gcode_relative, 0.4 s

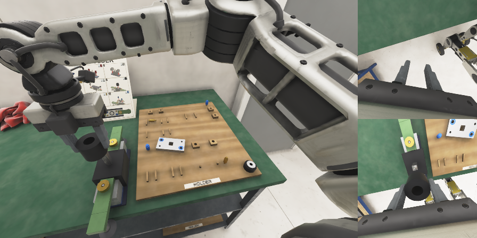R 389 94 1001, -1 0 -100, -16 -99 0, 53. L 291 436 978, -1 0 -100, -62 -79 0, 36. Base. Head -20 40. Camera 120 -28 1258, 72 -26 -64, -34 -94 0

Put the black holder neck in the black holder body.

T1 G91 G1 X5.7 Y0.4 Z-8.7 A0.0 B0.0 C0.0 S43.3
